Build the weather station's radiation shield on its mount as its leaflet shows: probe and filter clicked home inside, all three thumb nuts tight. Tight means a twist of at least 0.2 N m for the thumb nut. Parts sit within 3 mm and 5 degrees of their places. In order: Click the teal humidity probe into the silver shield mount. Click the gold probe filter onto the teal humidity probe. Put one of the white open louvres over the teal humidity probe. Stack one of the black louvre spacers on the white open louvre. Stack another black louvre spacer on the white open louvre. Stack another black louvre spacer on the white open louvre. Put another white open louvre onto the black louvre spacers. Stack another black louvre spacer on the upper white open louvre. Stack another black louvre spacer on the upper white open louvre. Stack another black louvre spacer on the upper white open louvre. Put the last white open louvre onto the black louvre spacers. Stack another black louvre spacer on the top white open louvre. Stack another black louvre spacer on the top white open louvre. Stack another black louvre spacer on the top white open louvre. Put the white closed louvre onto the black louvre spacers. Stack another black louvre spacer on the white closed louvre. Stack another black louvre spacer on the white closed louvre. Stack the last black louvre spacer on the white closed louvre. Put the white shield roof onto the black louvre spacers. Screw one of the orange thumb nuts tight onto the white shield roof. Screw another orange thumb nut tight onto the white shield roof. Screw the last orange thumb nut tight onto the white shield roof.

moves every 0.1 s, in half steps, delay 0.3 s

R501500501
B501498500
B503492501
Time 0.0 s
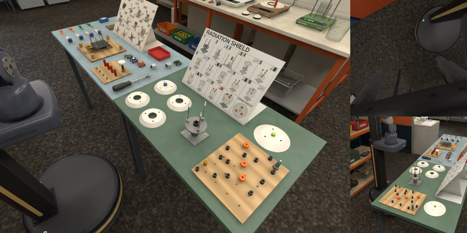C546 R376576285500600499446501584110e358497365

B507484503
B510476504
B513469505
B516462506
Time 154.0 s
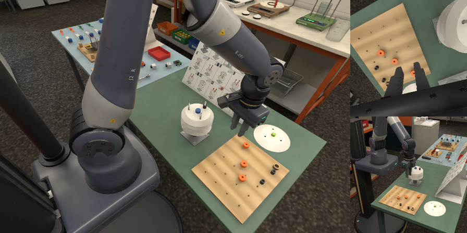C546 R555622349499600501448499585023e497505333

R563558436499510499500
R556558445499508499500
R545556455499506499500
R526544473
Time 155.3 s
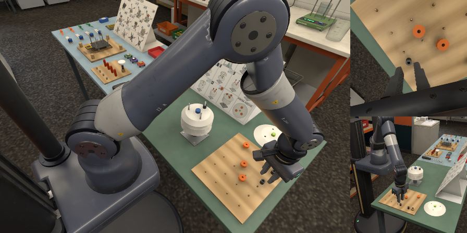C546 R579648324499600500458500591023e525526324

hold
hold
R499508499
R499520499
R497528497
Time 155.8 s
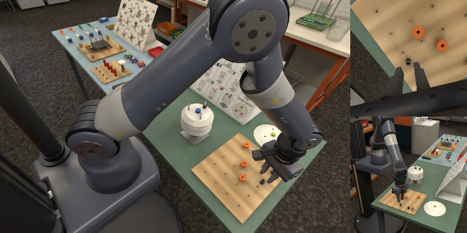C546 R579648324499600500458500591023e524525324

R497530497
R499526499
R499518501
hold
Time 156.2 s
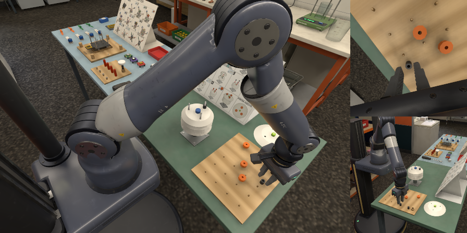C546 R578653324499600500458500591023e526527324

hold
R499498499501500499486
hold
hold
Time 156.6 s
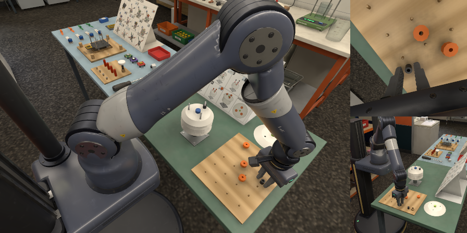C546 R578656324499600500458500591023e528530324

hold
hold
R497500500500500500496
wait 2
R500484500
R499466501
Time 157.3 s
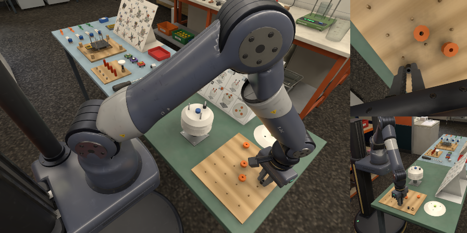C546 R578656324500600500458500591013e528530323

R490444510
R477430522
R458430540
R444440555
R439442560
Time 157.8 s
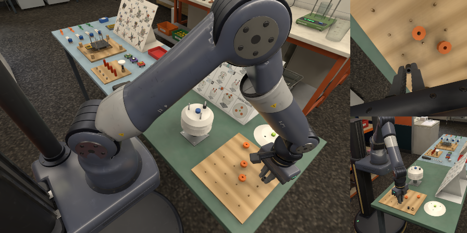C546 R578649325500600500458500591013e524525324

R437444562499500501500
R439444560
R439444560
R439444560
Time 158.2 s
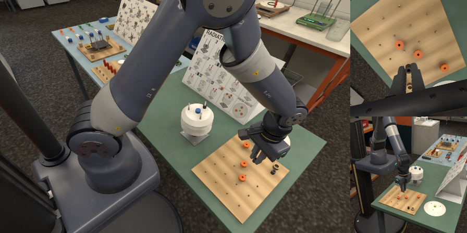C546 R567635336500600500458500591013e511514329

R439444560
R439448560
R434454561
R430462563
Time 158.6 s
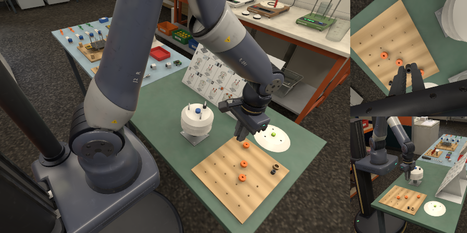C546 R554623349500600499458501591013e496505334

R424472563
R421484562
R423492561
R427496554
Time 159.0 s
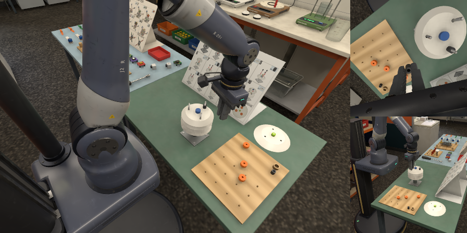C546 R539613363500600499458501591013e482500335

R435498547
R454500535
R471500522
R488500508
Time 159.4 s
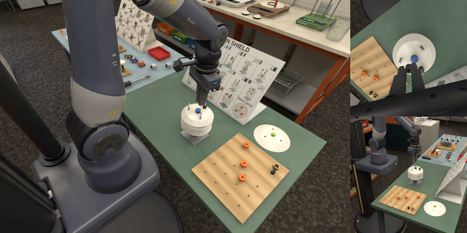C546 R522611376500600499458501591013e473498336

R497500503
hold
hold
hold
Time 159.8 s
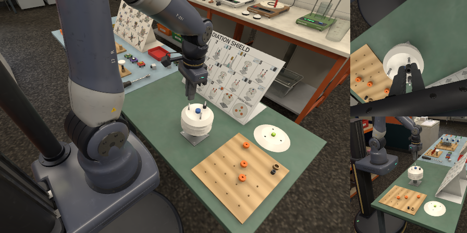C546 R515611382499600500458500591013e470497336

hold
hold
R503500497
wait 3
R499514499
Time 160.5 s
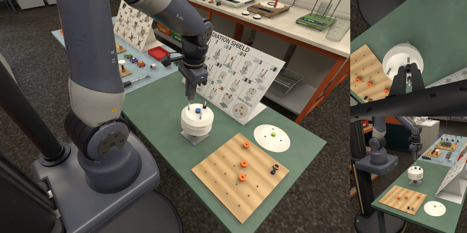C546 R515611382499600500458500591013e471497337

R499528499
R500526500
R500520500
R499526499
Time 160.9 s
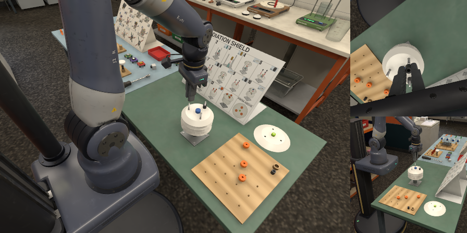C546 R515613382499600500458500591013e471498337

R500536497
R500534497
R500524500
R500512500
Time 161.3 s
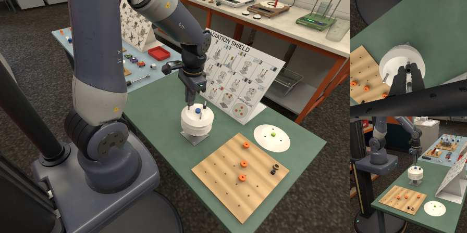C546 R515619382499600500458500591013e475499341

hold
hold
R500500497500500500510
R500500497500500500508
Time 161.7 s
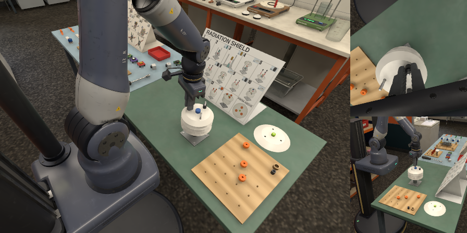C546 R515624382499600500458500591013e478500344

hold
hold
hold
hold
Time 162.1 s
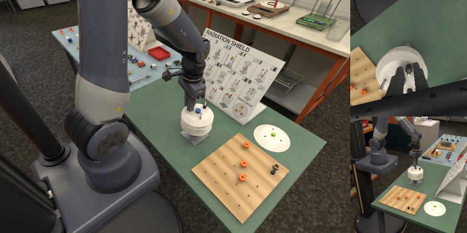C546 R515624382499600500458500591021e478500344

R500480500
R503460497500500500503
R522446485501496499500
R546444473500492500500
R569464460500488500500
R587488452500486500500
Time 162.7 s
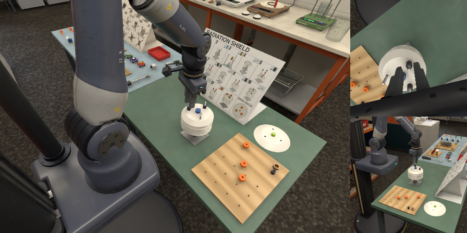C546 R516618381500600500458500591024e476499341

R592504447500484500500
R594512445499484499500
R591520445499484499500
R590528444499484499500
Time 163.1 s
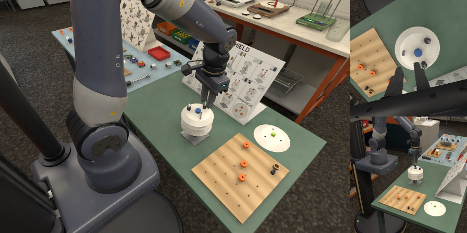C546 R532612372499600501449499586024e477499337

R584538446500482500500
R583546445500482500500
R580550445499482499500
R578552446499482499500
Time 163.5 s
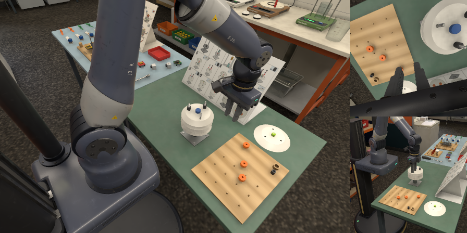C546 R552616360500600500439500579024e490503337

R575554449500484497500
R575554449500484497500
R575552449500484500500
R575554449500484500500
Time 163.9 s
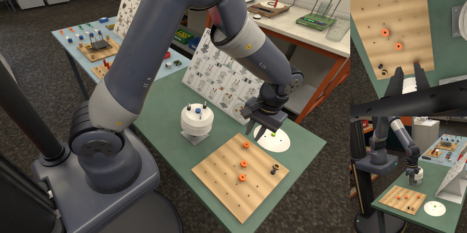C546 R569627348499600500429499570024e507511335

R565554456500486497500
R551552464500488497500
R528542480
R512532492
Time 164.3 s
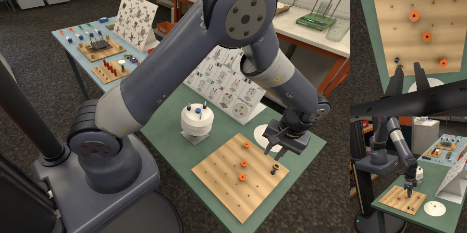C546 R586639337499600500421499561024e522523331

R501516499
hold
hold
hold
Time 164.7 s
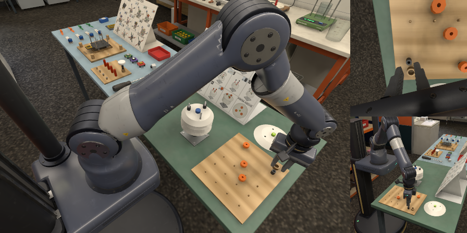C546 R592648333500600500419500558024e530532329

hold
hold
R496498501
hold
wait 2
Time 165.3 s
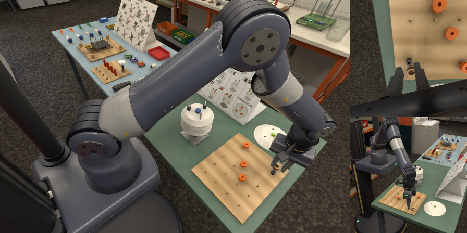C546 R592648333500600500419500558024e530532329

R499508499
R497518497
R497528497
R499530499
R499526499
